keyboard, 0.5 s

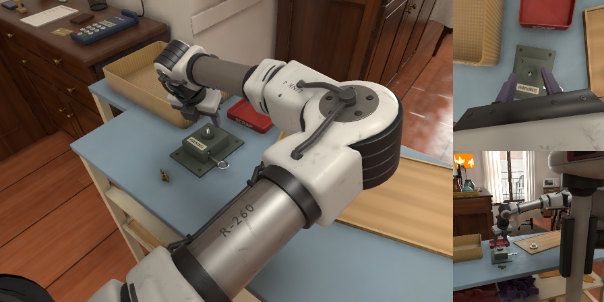R -74 475 604, 14 91 39, 93 1 -36, 50. Base. Camera 576, -3 70 72, 100 5 0

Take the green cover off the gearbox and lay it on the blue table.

> f23 w1
